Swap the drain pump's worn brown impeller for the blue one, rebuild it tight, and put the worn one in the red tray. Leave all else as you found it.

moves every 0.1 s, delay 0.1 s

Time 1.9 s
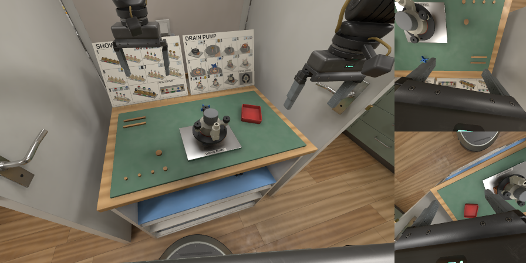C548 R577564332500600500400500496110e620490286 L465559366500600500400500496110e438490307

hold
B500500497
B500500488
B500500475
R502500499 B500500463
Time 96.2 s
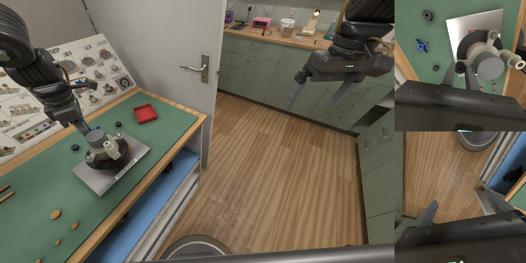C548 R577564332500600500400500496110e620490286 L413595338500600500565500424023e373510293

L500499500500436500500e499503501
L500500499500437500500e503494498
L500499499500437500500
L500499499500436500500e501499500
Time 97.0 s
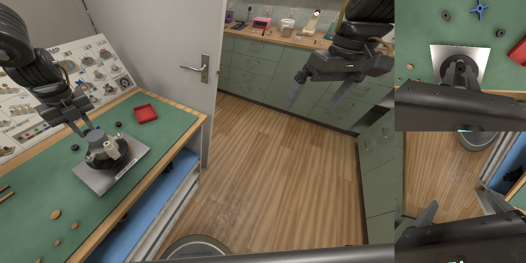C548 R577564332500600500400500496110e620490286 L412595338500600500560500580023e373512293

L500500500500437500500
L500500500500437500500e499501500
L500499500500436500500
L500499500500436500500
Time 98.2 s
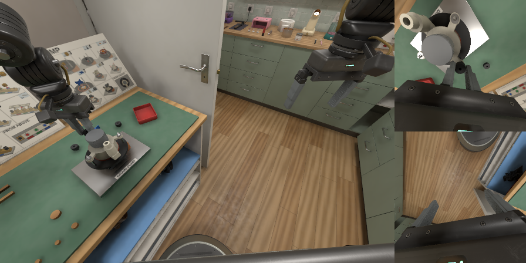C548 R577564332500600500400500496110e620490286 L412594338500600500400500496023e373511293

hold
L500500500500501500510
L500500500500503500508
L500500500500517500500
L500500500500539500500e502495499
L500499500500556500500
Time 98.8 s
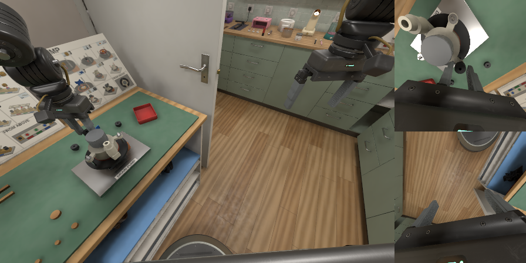C548 R577564332500600500400500496110e620490286 L412595338500600500400500505031e373511293

L500499499500562500500
L500500500500564500500e502495498
L500500500500564500500
L500500500500563500500e503493498
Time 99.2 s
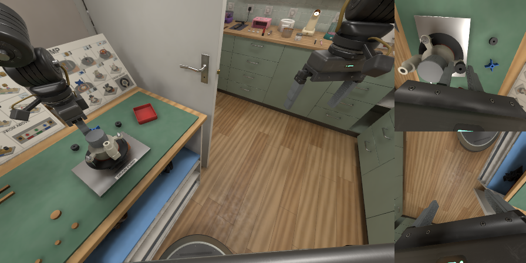C548 R577564332500600500400500496110e620490286 L412595338500600500437500577031e374509293

L500500500500563500500
L500500500500563500500
L500500500500564500500e503494498
L500500500500563500500
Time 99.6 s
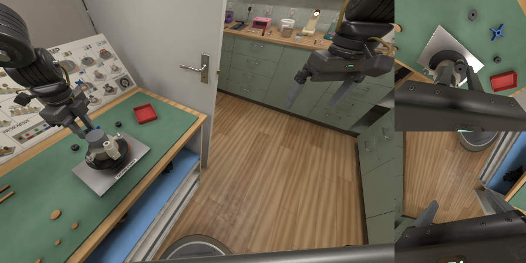C548 R577564332500600500400500496110e620490286 L412595338500600500521500598031e375507292

L500500499500564500500e499501500
L500500499500563500500
L500500500500564500500
L500500500500564500500
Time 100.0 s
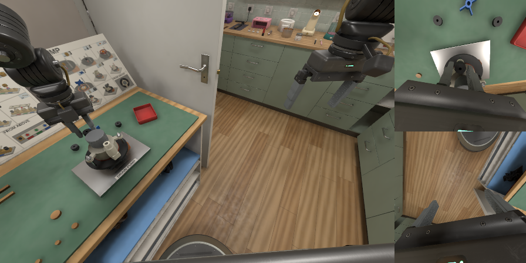C548 R577564332500600500400500496110e620490286 L412595338500600500589500545031e375507292

L500500500500564500500
L500500500500562500500e498502500
L500499500500563500500
L500500500500563500500
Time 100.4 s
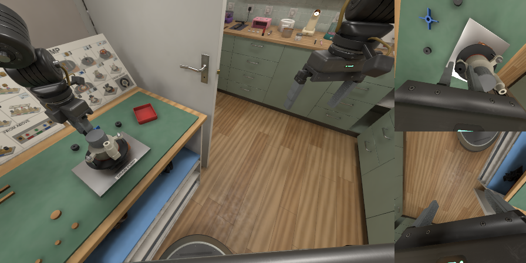C548 R577564332500600500400500496110e620490286 L412595338500600500591500458031e375507292

L500500500500564500500
L500500500500564500500
L500500500500564500500e498503500
L500500500500563500500
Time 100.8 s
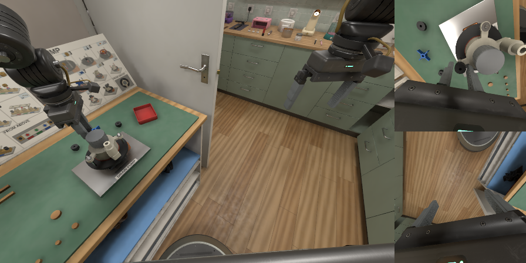C548 R577564332500600500400500496110e620490286 L412595338500600500523500403031e375506292

L499500500499562500500
L500500500499550500500
L501500500500526500500
hold
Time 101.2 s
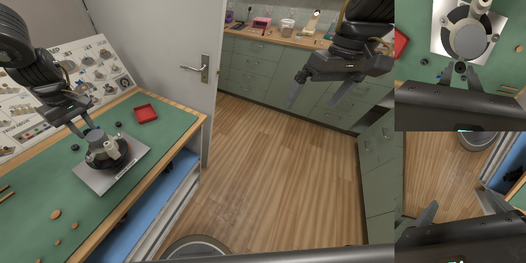C548 R577564332500600500400500496110e620490286 L412595338500600500443500418031e376507292

hold
L499500499
L499500499500499500488
L500500500500498500500
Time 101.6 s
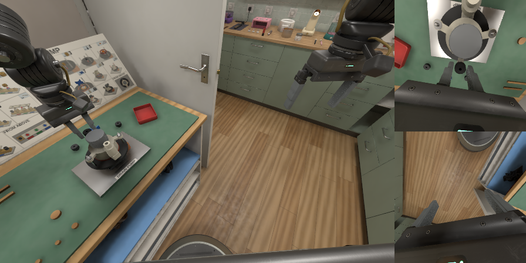C548 R577564332500600500400500496110e620490286 L412595338500600500438500422031e375506292

L500499500500493500500
L500500500500472500500
L500500500500451500500e499502500
L500500500500439500500
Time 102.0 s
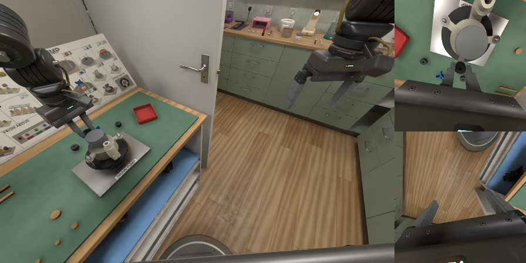C548 R577564332500600500400500496110e620490286 L412595338500600500461500408024e375507292

L500500500500437500495
L500500500500437500500e497504501
L500500500500436500500
L500500500500437500500
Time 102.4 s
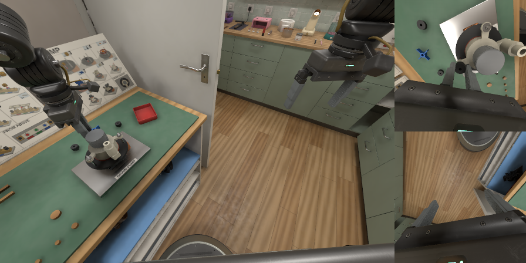C548 R577564332500600500400500496110e620490286 L412595338500600500546500411023e374509292

L500500500500436500500e498504501
L500500500500437500500
L500500500500437500500
L500500500500437500500e499503501
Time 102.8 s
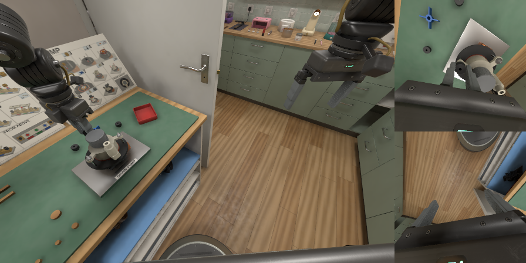C548 R577564332500600500400500496110e620490286 L412595338500600500598500481023e373511293

L500500500500437500500e503494498
L500500500500437500500
L500500500500436500500e500500500
L500499500500437500500
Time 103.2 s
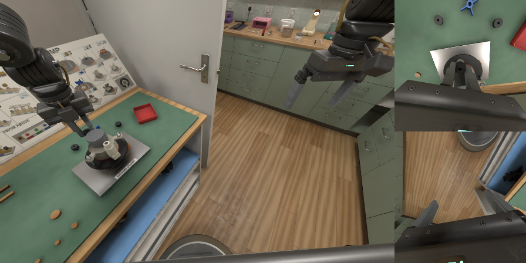C548 R577564332500600500400500496110e620490286 L412595338500600500576500565023e373510293

L500499500500437500500
L500499500500436500500e501497499
L500499500500436500500e503493498
L500499500500437500500
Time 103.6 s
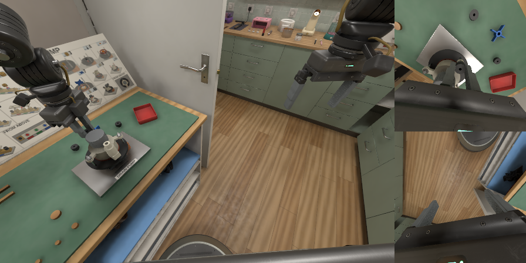C548 R577564332500600500400500496110e620490286 L413595338500600500496500600023e373511293

L500499500500437500500e499502501
L499500500500436500500
L500500500500437500500e500501500
L500500499500437500500e503495498
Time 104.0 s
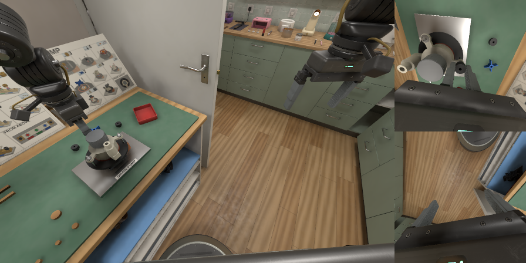C548 R577564332500600500400500496110e620490286 L412595338500600500419500559023e373511293

L500499500500441500500
L500498500500462500500
L500497500
L500498500500497500500
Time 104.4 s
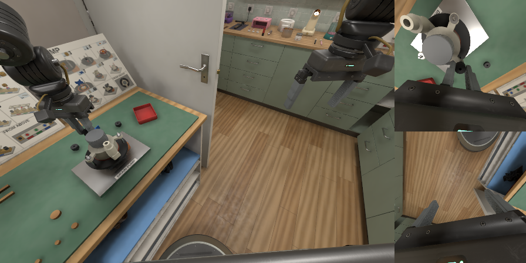C548 R577564332500600500400500496110e620490286 L412594338500600500400500496023e373510293

L500499500
hold
hold
L500486500500503500500e503490495
L503473502500508500500e508482494
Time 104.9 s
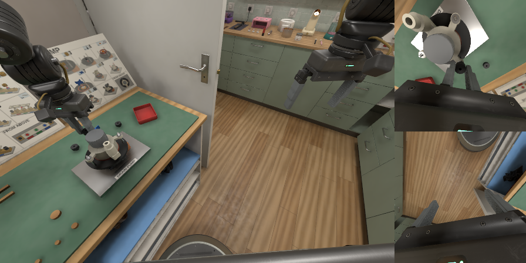C548 R577564332500600500400500496110e620490286 L412593338500600500400500495023e373510293

L517469509500521500500e519478503
L532475517500533500500e531480515
L545487526500542500500e542484526
L552498531500545500500e547490531
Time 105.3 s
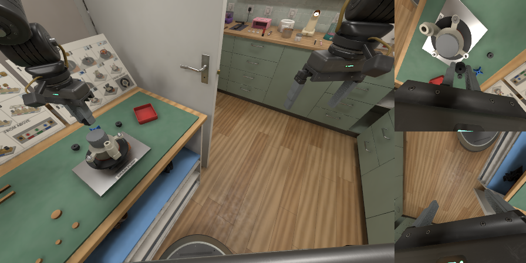C548 R577564332500600500400500496110e620490287 L419583342500600500402500522023e381502294

L553507532500546500500e550496533
L552511531500547500500e551501531
L552515530500547499500e552505529
L552518529500547499500e552508527
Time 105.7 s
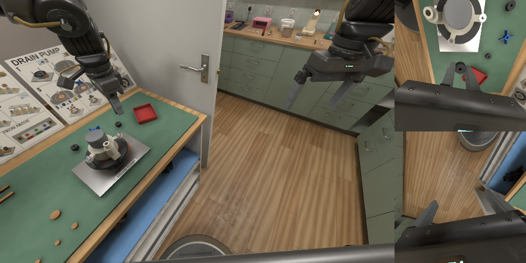C548 R577564332500600500400500496110e620490286 L440584354500600499436500577023e402500307

L551521530501547499500e554510524
L550523530501547500500e553517524
L548525529501546500500e552523522
L547529528501546500500e552529521
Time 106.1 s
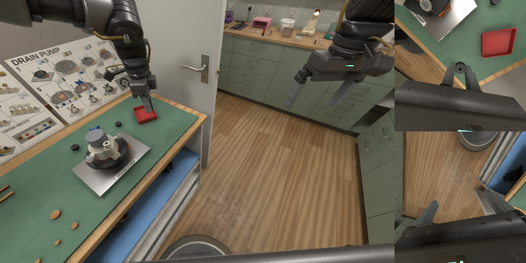C548 R577564332500600500400500496110e620490286 L461592365500600499498501600023e424504317

L544533527501546499500e550534518
L542537525501546499500e549542517
L532543519501542500500e538546515
L522546513501535500500e525545512
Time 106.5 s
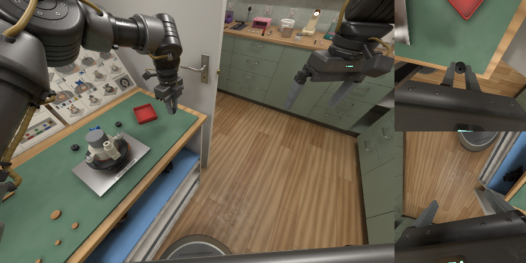C548 R577564332500600500400500496110e620490286 L480605376500600499560501580023e446518324

L510539507501521500500e511537509
L501528502501508500500
L498514500
hold
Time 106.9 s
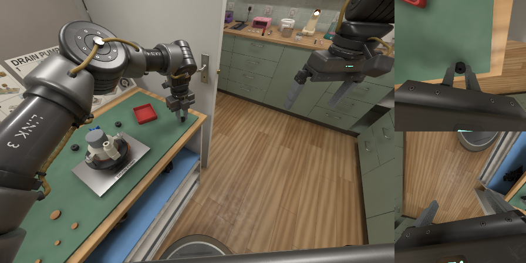C548 R577564332500600500400500496110e620490286 L487621379500600500583500556023e453533328

hold
hold
hold
L499500500500500500513
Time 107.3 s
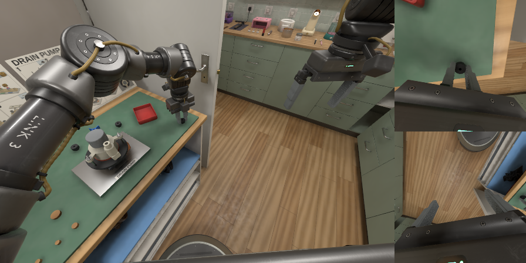C548 R577564332500600500400500496110e620490286 L486622379500600500583500556023e453534328

hold
hold
hold
L499493499500503500500
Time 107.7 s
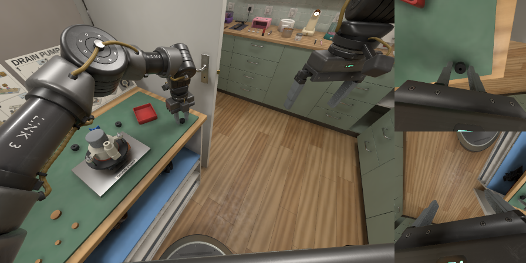C548 R577564332500600500400500496110e620490286 L486622379500600500583500556036e453534328

L497481498500508500500
L490470492500520500500
L478464482500536500500
L467463473499548499532
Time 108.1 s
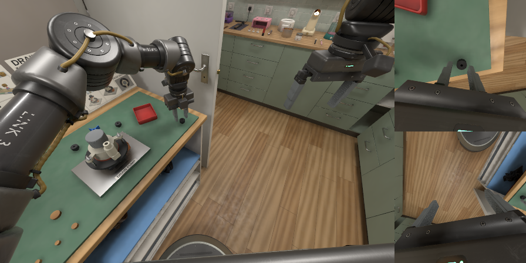C548 R577564332500600500400500496110e620490286 L485616378500600500590500544036e450528327

L461466468499552500500e449457483
L458470466499553500500e450460479
L458472465499553500500e449467477
L457474464499554500500e449470474
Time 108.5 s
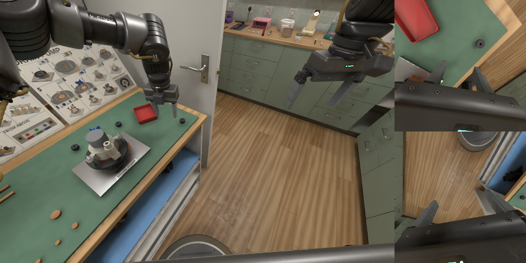C548 R577564332500600500400500496110e620490286 L470602367500600501597500476069e431510321

L457476464499554500500e449478473
L456477463499554500500e451480470
L455479463499553500500e449486469
L454480463499553500500e451488467
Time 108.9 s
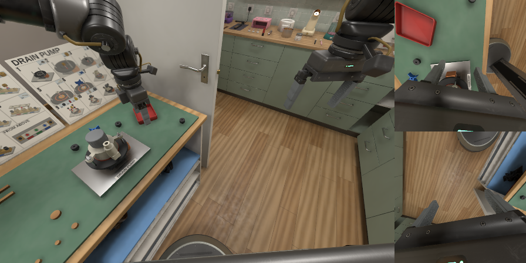C548 R577564332500600500400500496110e620490286 L452592352500600500553500415068e410500310

L454482463499554500500e452493465
L456486464500551501500e454499466
L459491466500547501500e459502467
L467498473499538501500e469502474
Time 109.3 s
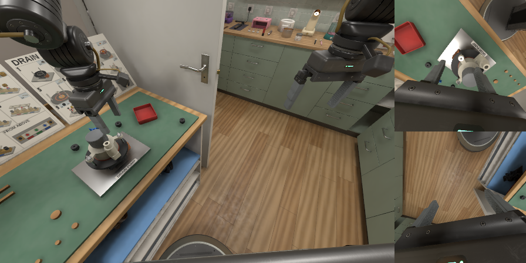C548 R577564332500600500400500496110e620490286 L434584338500600501482501402068e389497296

L480507484499524500500e483504487
L492509493499512500500e493505497
L498506499
hold
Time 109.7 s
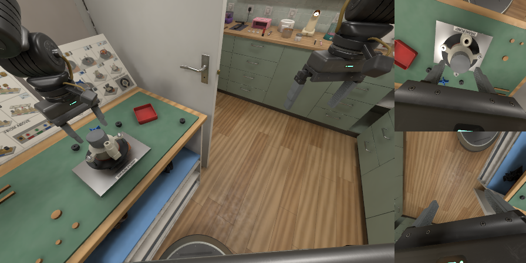C548 R577564332500600500400500496110e620490286 L425586330501600500445501416068e380498289

hold
L500500499
hold
hold
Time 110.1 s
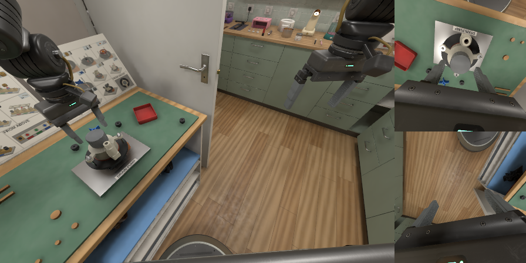C548 R577564332500600500400500496110e620490286 L425586330500600500445500416068e380498289

L500507500
L500513500
L500516499
L500515500
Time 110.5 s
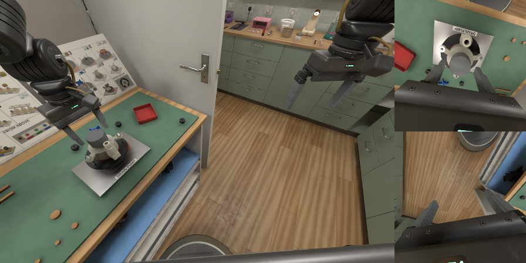C548 R577564332500600500400500496110e620490286 L425589330500600500445500416068e380500290

L500512500
L500508500
L500504499
L500502499
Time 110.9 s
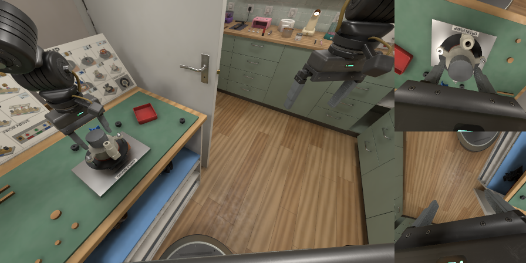C548 R577564332500600500400500496110e620490286 L425594330500600500445500416068e379503292

L500501500
hold
hold
L500500500500500500476
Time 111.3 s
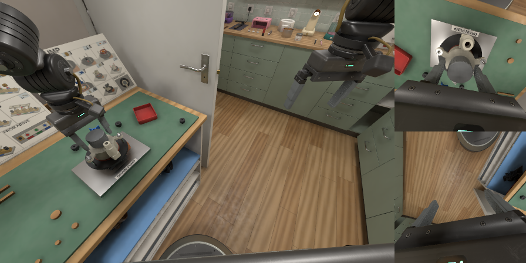C548 R577564332500600500400500496110e620490286 L425594330500600500445500416068e379503293

hold
hold
hold
hold
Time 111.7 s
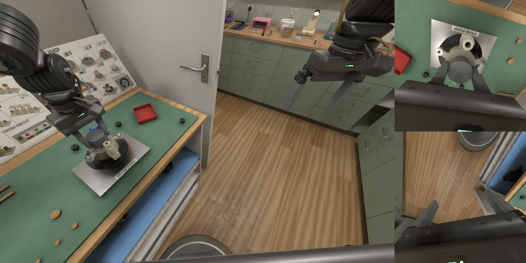C548 R577564332500600500400500496110e620490286 L425594330500600500445500416051e379503293

hold
L499498500500500500492
L499493500
L500486500
L500482500
L501480500
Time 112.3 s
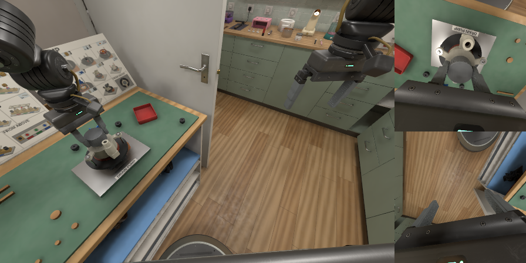C548 R577564332500600500400500496110e620490286 L424592330501600500445500416051e379502292

L501478499
L500476500e506485490
L501475501
L503475502
